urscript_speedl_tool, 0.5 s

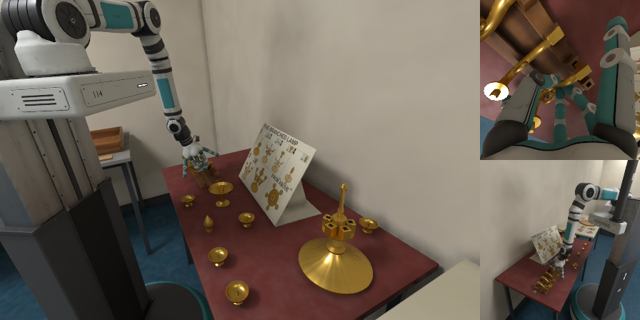R -216 477 1039, 34 93 12, 41 -3 -91, 7, tips 0 -12 146, 98 -32 141, 6 9 146, -6 9 146, -99 -32 141. Base. Camera 544, -3 40 92, 100 7 0

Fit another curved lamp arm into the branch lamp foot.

speedl(in_tool([0.026, 0.113, -0.199, -0.21, -0.03, 0.54]), a=5)
rq_move(240)
set_thumb([0.000, 0.000, 0.000])
set_index([-0.003, 0.002, 0.002])
set_middle([0.000, 0.000, 0.000])
set_ring([0.000, 0.000, 0.000])
set_little([0.000, 0.000, 0.000])
set_base([0.000, 0.000, 0.000])
